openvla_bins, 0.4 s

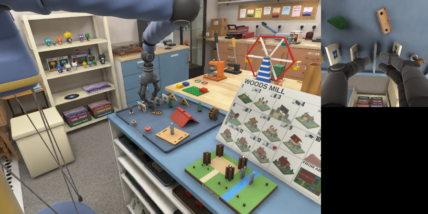R -66 -52 1234, 1 87 50, -80 30 -51, 21, tips 0 -22 176, 15 21 178, -15 21 177. Camera 544, -7 -90 -43

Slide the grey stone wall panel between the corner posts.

129 135 131 128 128 128 34 128 127 129 128 128 129 128 128 129
